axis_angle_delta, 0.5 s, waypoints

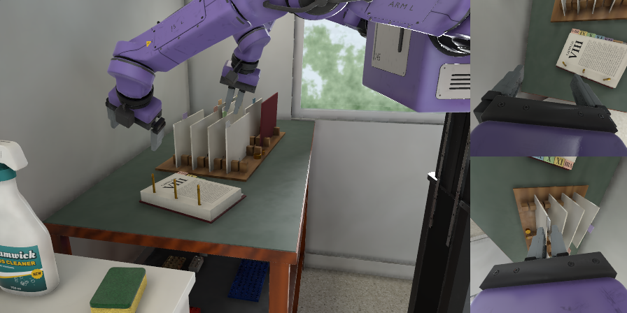R 477 -177 213, 24 -34 -91, 95 -9 29, 15. L 688 52 208, 21 -62 -76, -87 24 -44, 94. Base. Camera 464 862 436, 1 -94 -34, -100 0 -1

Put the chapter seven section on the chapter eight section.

right position: 0.9 -3.5 -1.5; rotation: -0.22 0.74 -0.63 24.4
left position: 0.0 0.0 0.0
base: 0.0 0.0 0.0
